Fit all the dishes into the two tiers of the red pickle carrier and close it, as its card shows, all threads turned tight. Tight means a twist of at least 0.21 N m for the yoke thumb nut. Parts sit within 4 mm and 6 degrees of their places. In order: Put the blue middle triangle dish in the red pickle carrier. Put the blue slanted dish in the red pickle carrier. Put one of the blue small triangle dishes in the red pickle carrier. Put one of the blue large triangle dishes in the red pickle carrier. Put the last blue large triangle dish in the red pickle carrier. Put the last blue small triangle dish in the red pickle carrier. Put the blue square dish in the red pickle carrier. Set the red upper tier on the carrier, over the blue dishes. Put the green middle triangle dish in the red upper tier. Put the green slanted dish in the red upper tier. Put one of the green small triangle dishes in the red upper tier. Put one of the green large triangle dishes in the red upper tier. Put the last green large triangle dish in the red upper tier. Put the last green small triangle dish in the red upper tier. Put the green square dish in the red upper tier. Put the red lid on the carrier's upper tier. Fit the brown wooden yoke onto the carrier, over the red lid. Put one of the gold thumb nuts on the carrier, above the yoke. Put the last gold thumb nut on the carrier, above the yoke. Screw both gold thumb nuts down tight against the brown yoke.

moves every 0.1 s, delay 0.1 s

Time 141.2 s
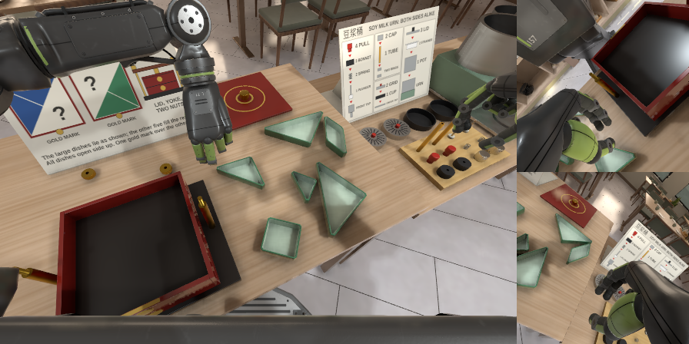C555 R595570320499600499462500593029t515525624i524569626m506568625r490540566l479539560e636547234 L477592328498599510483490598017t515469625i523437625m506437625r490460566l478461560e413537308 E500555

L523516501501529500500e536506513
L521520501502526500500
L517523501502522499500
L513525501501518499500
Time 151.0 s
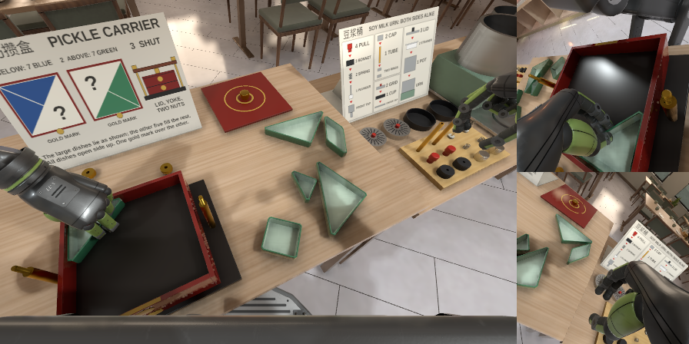C555 R595570320499600500462500593029t515525624i524569626m506568625r490540566l479539560e636548234 L426604291485599507406484531000t515460625i524446625m507445625r490457556l478458551e368551239 E500555

Lt500504500i500495500m500495500
Lt500510499i500490500m500491500r500502503l500501503
Lt500508500i500493500m500494500r500503504
Li500497500r500502506l501502506
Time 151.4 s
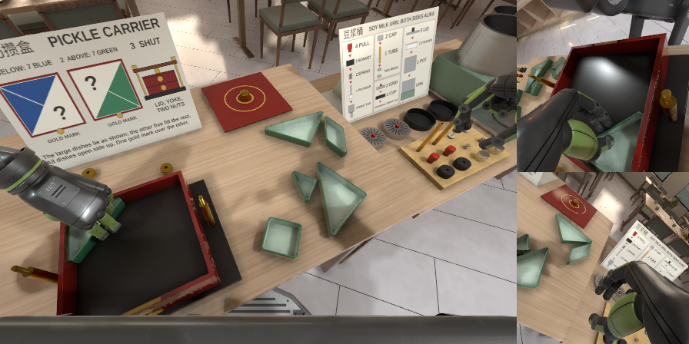C555 R595570320499600500462500593029t515525624i524569626m506568625r490540566l479539560e636548234 L426604291485599507406484531014t515467624i524438625m507438625r490458558l478459552e368551239 E500555

L500499500t500501500r500500504
L500490501500499500500r500500503l500500503
L500479501500498500500r500500502l500500502
L498468504500494499500r500500502l500500502
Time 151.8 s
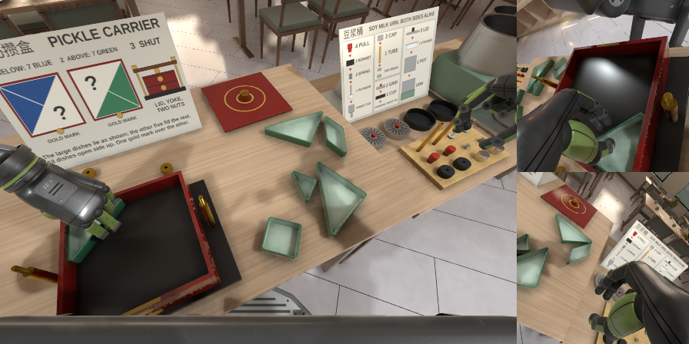C555 R595570320499600500462500593029t515525624i524569626m506568625r490540566l479539560e636548234 L426601291485599507406484530018t515470624i524437625m507436625r490459563l478460557e368551239 E500555

L496461507499490499500r500500502
L494460510499484498500r500500502
L493464514499479498500
L491469517499474498500
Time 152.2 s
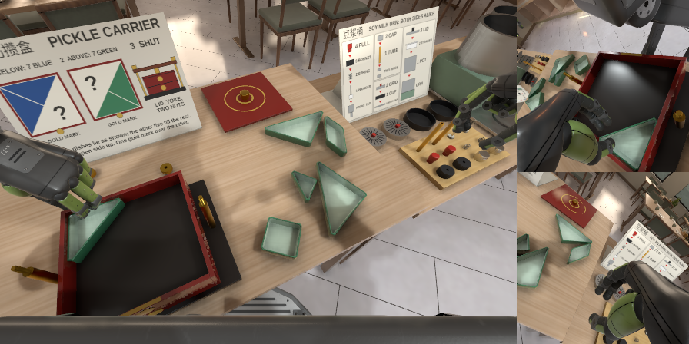C555 R595570320499600500462500593029t515525624i524569626m506568625r490540566l479539560e636548234 L424585295487599504402486512018t515470624i524437625m507436625r490460566l478460559e368550239 E500555

L489474519499471497500
L488481520500469497500
L488485521501469497500
L489488520501470497500
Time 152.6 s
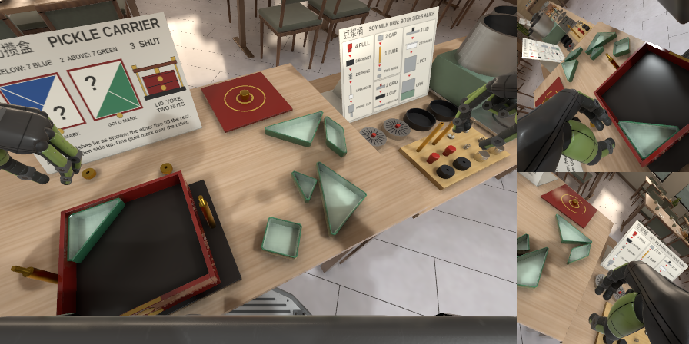C555 R595570320499600500462500593029t515525624i524569626m506568625r490540566l479539560e636548234 L419575303491600498406491468018t515470624i524437625m507436625r490460566l478460559e368550238 E500555

L489490520501470497500
L488492521502469498500
L488494521502470498500
L489496519502472498500
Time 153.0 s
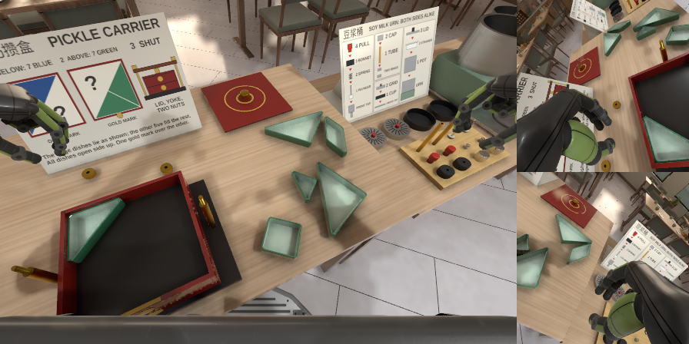C555 R595570320499600500462500593029t515525624i524569626m506568625r490540566l479539560e636548234 L415570312496600497430496429018t515470624i524437625m507436625r490460566l478460559e368550236 E500555

L490498518502475498500
L492498514502481499500
L494499511502485500500
L496499507501491500500
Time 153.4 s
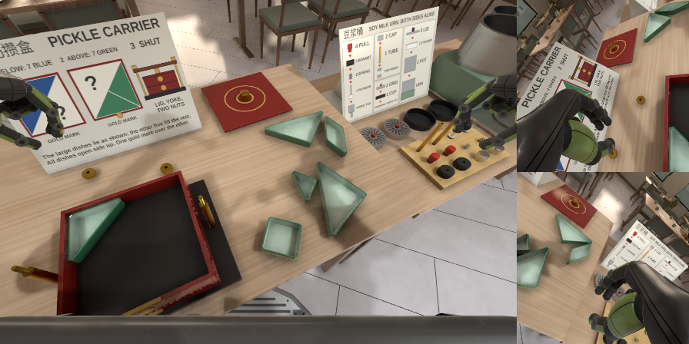C555 R595570320499600500462500593029t515525624i524569626m506568625r490540566l479539560e636548234 L411570319500600499458499409018t515470624i524437625m507436625r490460566l478460559e368550236 E500555

hold
L500500500
hold
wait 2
B499502501
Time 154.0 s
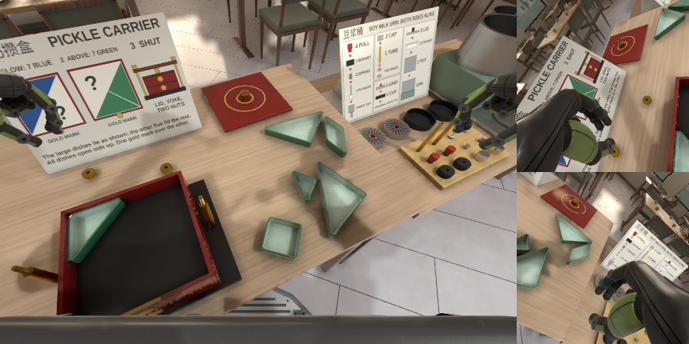C555 R595570320499600500462500593029t515525624i524569626m506568625r490540566l479539560e636548234 L410570320500600500462500407018t515470624i524437625m507436625r490460566l478460559e368550236 E500555

B496511504
B491524510
B485537515
B481547519
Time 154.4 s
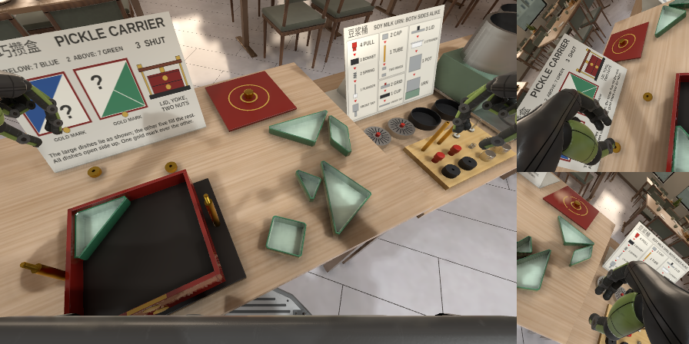C555 R594571320498600499463500593029t515525624i524569626m506568625r490540566l479539560e634547234 L409569320499600500462499407018t515470624i524437625m507436625r490460566l478460559e365550235 E500555

B479552521
B478553522
B479549521
B483541518
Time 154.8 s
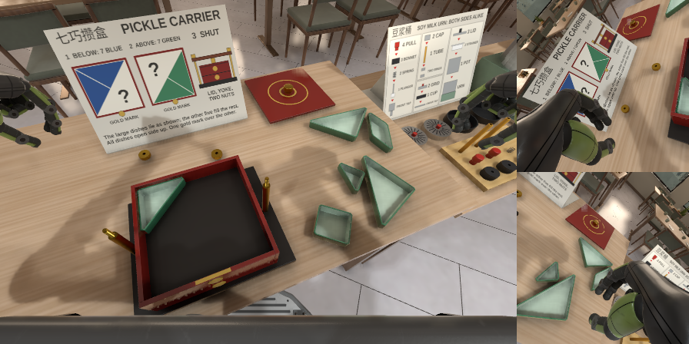C555 R595569320500600500462500593029t515525624i524569626m506568625r490540566l479539560e637548235 L410570320500600500462500407018t515470624i524437625m507436625r490460566l478460559e369550236 E500555

B488531513
B493518507
hold
hold
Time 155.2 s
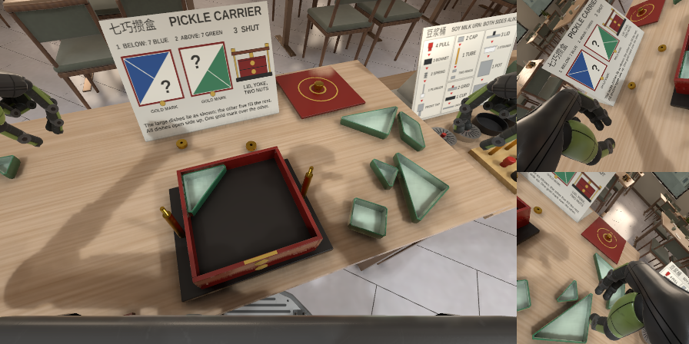C555 R596569320500600500462500593029t515525624i524569626m506568625r490540566l479539560e638548235 L411570320501600500462500407018t515470624i524437625m507436625r490460566l478460559e370550237 E500555

hold
hold
hold
hold
